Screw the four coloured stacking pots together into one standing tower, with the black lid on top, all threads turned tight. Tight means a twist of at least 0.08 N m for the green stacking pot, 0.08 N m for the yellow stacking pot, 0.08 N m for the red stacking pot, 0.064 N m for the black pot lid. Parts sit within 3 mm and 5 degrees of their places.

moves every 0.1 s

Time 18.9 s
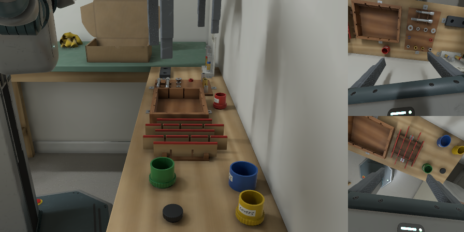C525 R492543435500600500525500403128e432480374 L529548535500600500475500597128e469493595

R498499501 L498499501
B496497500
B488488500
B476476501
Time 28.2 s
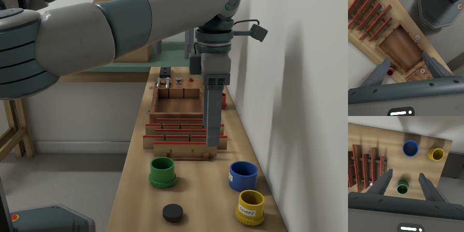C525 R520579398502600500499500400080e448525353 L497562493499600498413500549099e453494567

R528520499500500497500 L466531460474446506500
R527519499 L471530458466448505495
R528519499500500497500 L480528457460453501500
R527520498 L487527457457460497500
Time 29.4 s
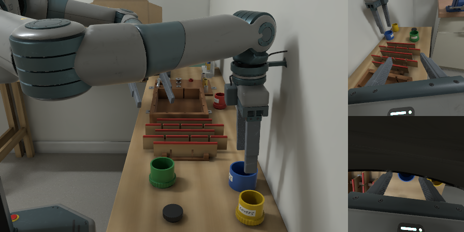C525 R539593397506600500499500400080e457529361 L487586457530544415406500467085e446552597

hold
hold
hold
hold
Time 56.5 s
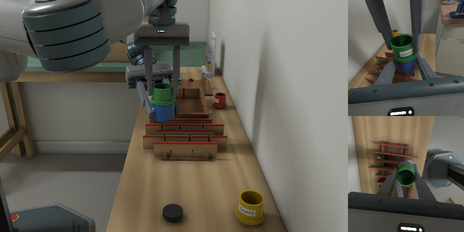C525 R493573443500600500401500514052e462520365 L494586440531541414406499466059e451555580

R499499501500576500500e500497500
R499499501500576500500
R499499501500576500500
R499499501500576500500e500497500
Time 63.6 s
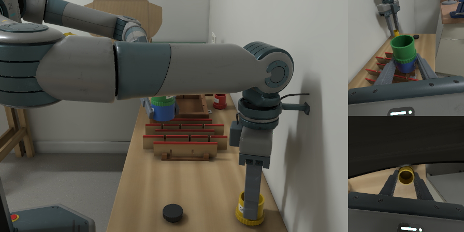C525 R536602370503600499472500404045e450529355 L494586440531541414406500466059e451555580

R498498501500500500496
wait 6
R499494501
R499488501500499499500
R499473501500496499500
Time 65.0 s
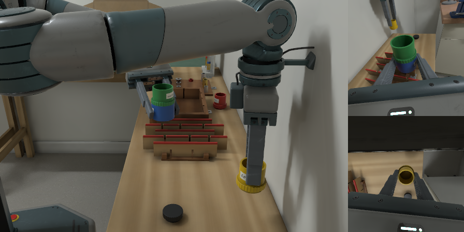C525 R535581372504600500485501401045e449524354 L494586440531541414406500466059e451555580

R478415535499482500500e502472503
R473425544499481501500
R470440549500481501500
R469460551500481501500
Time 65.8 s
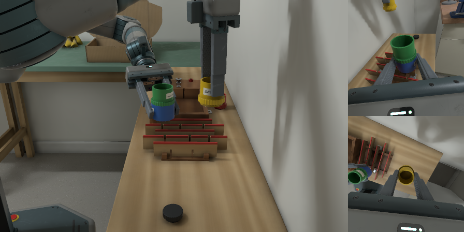C525 R519555399504600500523499403045e449515354 L494586440531541414406500466059e451555580

R468499553501481501500
R468500553501481501500e509496508
R468500553501481501500
R468500553501481500500
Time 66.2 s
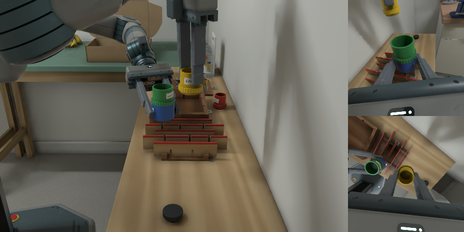C525 R508555418503600502546500411045e451514356 L494586440531541414406500466059e451555580

R468499553500481500500
R468499552500481500500
R469499551500481501500
R472499546501482501500
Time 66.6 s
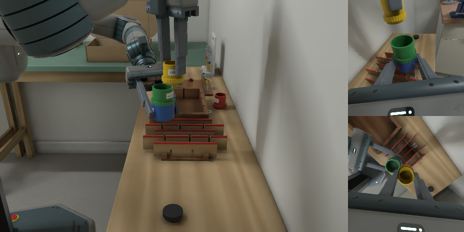C525 R498555434503600502563499423045e456513361 L494586440531541414406500466059e451555580

R476499540501483501500
R482499528501487501500
R488499518500491500500
R493499509
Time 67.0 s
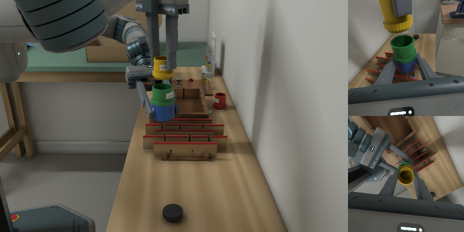C525 R493555443502600503573500432045e461512366 L494586440531541414406500466059e451555580

R496499504500498500500
Re500498500
hold
hold
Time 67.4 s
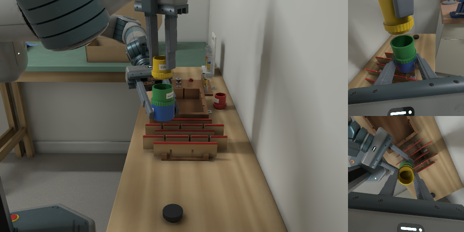C525 R493555443502600503574500433045e461511366 L494586440531541414406500466059e451555580

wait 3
R499500501
R499502501
R499507501
R499513501
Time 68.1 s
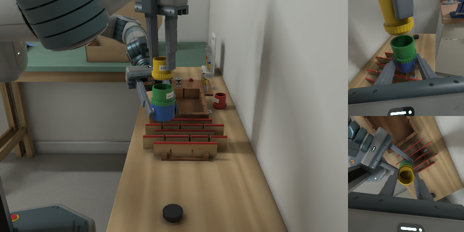C525 R493556443502600503574500433045e461512366 L494586440531541414406500466059e451555580

R499517501
R499518501
R498513501
R498509501500502500500
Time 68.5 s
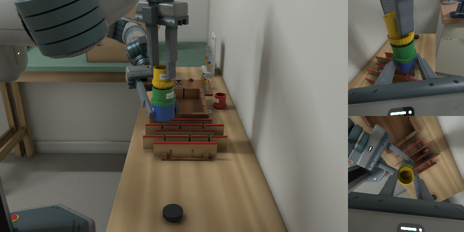C525 R493561443502600503574500433045e461514365 L494586440531541414406500466059e451555580

R499504501500512500500
R499502501500526500500
R499501501500545500500e501496502
R499501501500560500500
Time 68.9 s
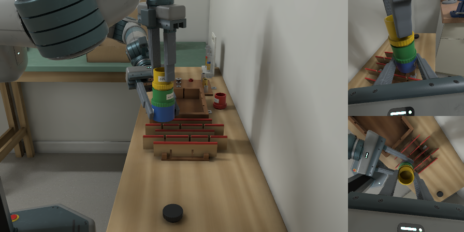C525 R493562443502600502557500418045e461514365 L494586440531541414406500466059e451555580

R498501501500570500500
R498501501500574500500
R498501501500575500500e503494505
R498501501500576500500
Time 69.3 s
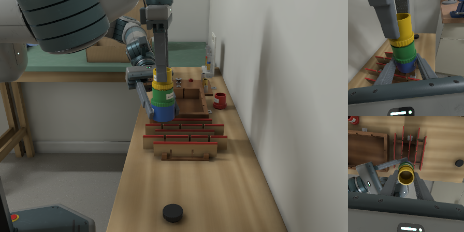C525 R493562443503600499483500401045e461512366 L494586440531541414406500466059e451555580

R498501501500576500500
R498501501500577500500
R498501501500577500500e502495503
R498502501500577500500
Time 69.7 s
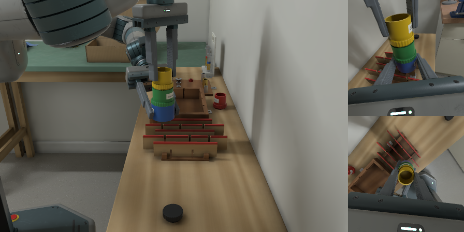C525 R493562443502600497416500446045e462511367 L494586440531541414406499466059e451555580

R498502501500576500500
R498501501500576500500e501496502
R498501501500576500500
R498501501500576500500
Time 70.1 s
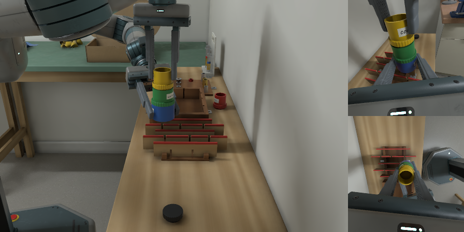C525 R493562443499600496404500526045e462509368 L494586440531541414406499466059e451555580

R497502502500576500500e498495499
R498502502500577500500
R498501502500577500500
R498501502500577500500
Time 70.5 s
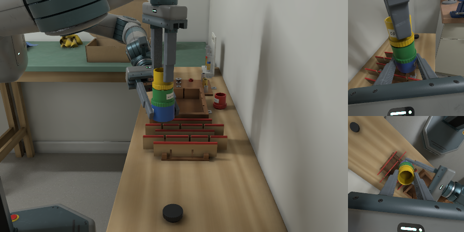C525 R493563443497600498455500589045e461507367 L494586440531541414406499466059e451555580

R498501502500576500500e496496496
R498502502500576500500
R498502502500576500500
R498502502500577500500
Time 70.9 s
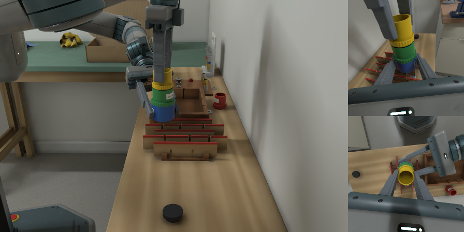C525 R493563443496600501535501594045e460505366 L494586440531541414406500466059e451555580

R499501502500577500500e495495496
R499501502500575500500
R499501502500566500500
R499501501500553500500
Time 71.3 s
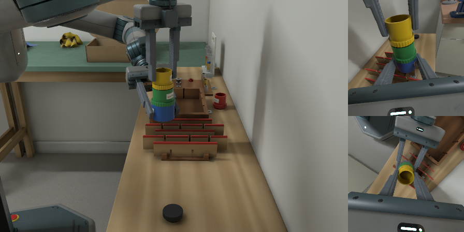C525 R493563443498600503592501539045e458504365 L494586440531541414406500466059e451555580

R499501501501535500500
hold
hold
hold
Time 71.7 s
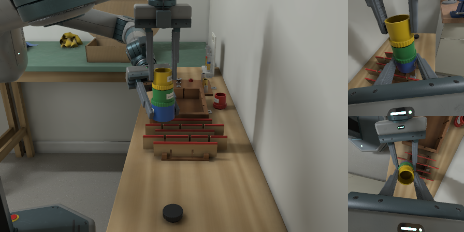C525 R493563443499600504600501510045e458504364 L494586440531541414406500466059e451555580

R498501502
hold
hold
R498501502500498500512
R498501501500494500500
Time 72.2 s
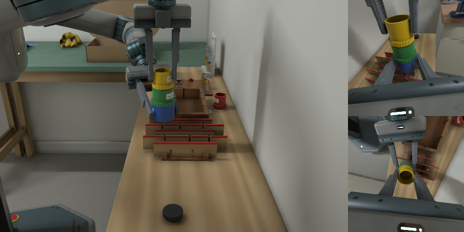C525 R493563443499600503600501510057e458504364 L494585439531541414406500466059e451555580

R499500501500482500500
R499499501500467499500
R499498501500450499500e504502504
R498498500500437499500
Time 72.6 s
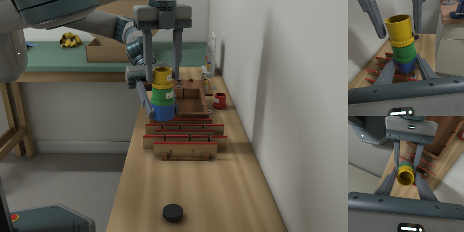C525 R493563443499600503592500538057e458505365 L494585439531541414406500466059e451555580

R498498500499429499500
R498498500499426499500
R499498501499425498500e504503503
R499498500500424498500
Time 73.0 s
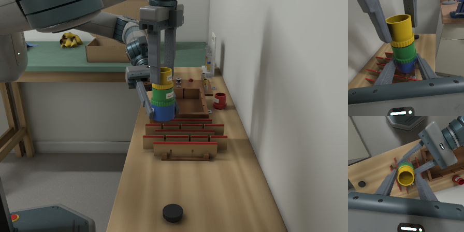C525 R493563443498600501538500593057e460506366 L494586440531541414406500466059e451555580

R499497501500424498500
R499497501501424499500
R499498501500424499500e502506500
R499499501500424500500
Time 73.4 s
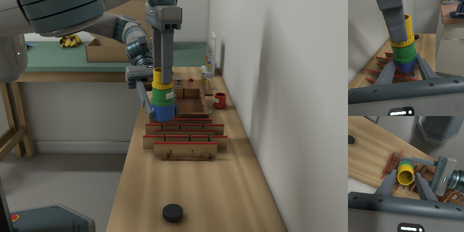C525 R493563443499600500457500590057e460507366 L494586440531541414406500466059e451555580

R499499500500424500500
R498499501500425500500e502505501
R498499501500425500500
R498498501500424500500
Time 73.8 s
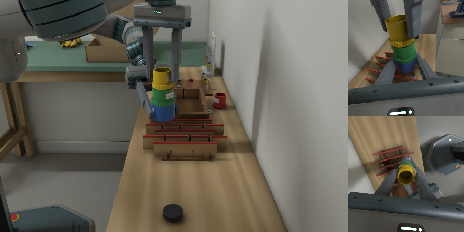C525 R493563443500600500404500529057e461509366 L494586440531541414406500466059e451555580

R499498501500424500500
R499499500500424500500e502506501
R499499500500424500500
R499499500500426500500
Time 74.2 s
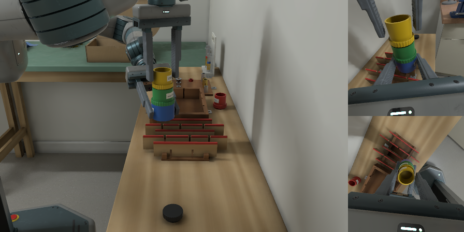C525 R493563443500600500410500457057e461511366 L494586440531541414406500466059e451555580

R498499501500432500500
R498499501500443500485e502503502
hold
R499499501500486500500
